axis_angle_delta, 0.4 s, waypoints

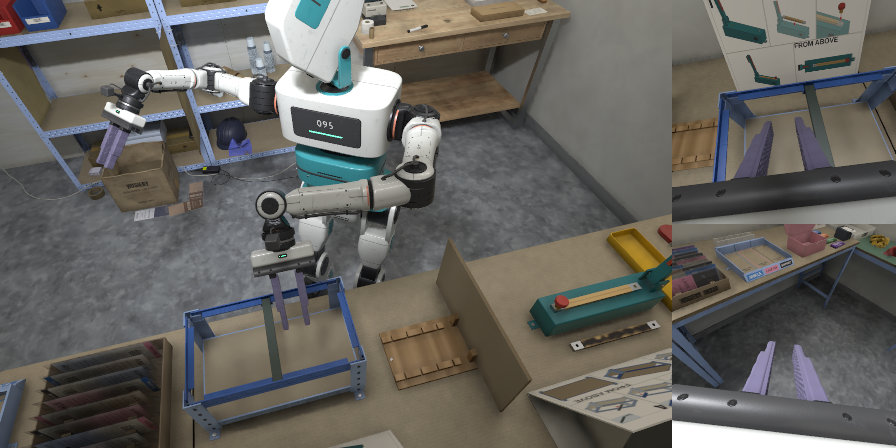R 391 -606 1107, 75 -18 -64, -23 -97 0, 28. L 637 124 1057, 53 37 -76, 57 -82 1, 35. Base. Camera 973 380 1835, -60 -27 -75, -37 93 -4

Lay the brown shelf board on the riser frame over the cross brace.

right position: 0.0 0.0 0.0; rotation: -0.30 0.33 -0.89 0.1
left position: -6.2 12.7 1.9; rotation: 0.56 -0.61 0.56 1.1
base: 0.0 0.0 0.0
